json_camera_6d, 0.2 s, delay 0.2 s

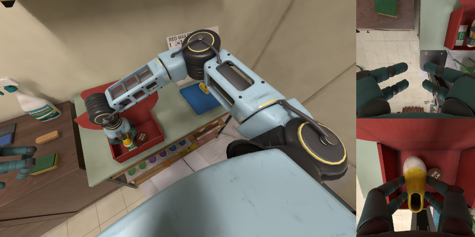R -233 76 521, -10 46 88, 86 -41 31, 36, tips 19 -26 130, 19 26 131, -19 25 131, -19 -24 130. L -396 140 297, -3 57 82, 85 -42 31, 25, tips 19 20 110, 19 -20 109, -19 -20 109, -19 20 109. Base. Head -32 56. Camera 580, 3 -57 -82
{"right": {"position": [-0.233, 0.076, 0.521], "rotation": [-0.502, -0.789, 0.355, 0.859, -0.407, 0.309], "gripper": 0.036, "thumb": [0.019, -0.026, 0.130], "index": [0.019, 0.026, 0.131], "middle": [-0.019, 0.025, 0.131], "ring": [-0.019, -0.024, 0.130]}, "left": {"position": [-0.396, 0.140, 0.297], "rotation": [-0.520, -0.710, 0.475, 0.854, -0.415, 0.314], "gripper": 0.025, "thumb": [0.019, 0.020, 0.110], "index": [0.019, -0.020, 0.109], "middle": [-0.019, -0.020, 0.109], "ring": [-0.019, 0.020, 0.109]}, "base": [0.000, 0.000, 0.000], "head": [-0.553, 0.979]}

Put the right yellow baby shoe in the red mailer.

{"right": {"position": [-0.235, 0.109, 0.572], "rotation": [-0.502, -0.790, 0.352, 0.859, -0.407, 0.311], "gripper": 0.021, "thumb": [0.019, -0.012, 0.126], "index": [0.019, 0.004, 0.123], "middle": [-0.019, 0.004, 0.124], "ring": [-0.019, -0.005, 0.124]}, "left": {"position": [-0.396, 0.140, 0.297], "rotation": [-0.520, -0.709, 0.476, 0.854, -0.415, 0.314], "gripper": 0.025, "thumb": [0.019, 0.020, 0.110], "index": [0.019, -0.020, 0.109], "middle": [-0.019, -0.020, 0.109], "ring": [-0.019, 0.020, 0.109]}, "base": [0.000, 0.000, 0.000], "head": [-0.553, 0.979]}
